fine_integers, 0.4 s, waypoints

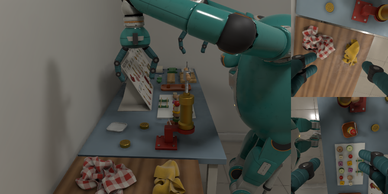R 317 91 367, 1 0 -100, 98 20 1, 64, tips 0 -41 145, 12 40 146, -12 40 146. L 451 453 347, 0 0 -100, -93 -36 0, 75, tips 0 47 145, 12 -46 146, -12 -46 146. Base. Camera 211 1127 544, 28 -89 -35, -96 -29 -4
31684,9077,36709,19837,24257,101,6385,0,-4127,14520,1152,3972,14647,-1151,3966,14642,45145,45259,34684,-25911,17700,1,7543,0,4676,14508,1152,-4576,14647,-1152,-4578,14634,0,0,0

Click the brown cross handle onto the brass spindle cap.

done
